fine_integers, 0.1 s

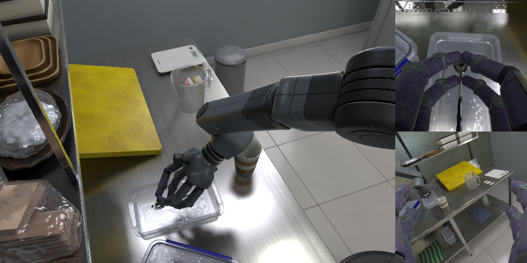R 474 -93 416, 48 86 -15, 82 -50 -29, 151, tips 22 -87 176, 22 87 176, -22 87 176, -22 -87 176. L 428 771 104, 2 71 -71, 100 -3 0, 0, tips 22 8 175, 22 -8 176, -22 -11 176, -22 10 176. Camera -70 827 874, 66 -20 -72, -33 -95 -3
47387,-9256,41604,-17708,-7180,-12779,15130,2211,-8740,17601,2211,8720,17607,-2211,8720,17607,-2211,-8720,17607,42784,77139,10350,-17851,-17408,-7470,0,2211,778,17527,2211,-846,17553,-2211,-1084,17588,-2211,1002,17610

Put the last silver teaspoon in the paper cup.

47403,-9244,41593,-17708,-7179,-12779,15130,2211,-8739,17601,2211,8718,17607,-2211,8718,17607,-2211,-8718,17607,42964,76626,11207,-18152,-17257,-7210,36,2211,528,17417,2211,-518,17423,-2211,-598,17409,-2211,532,17417
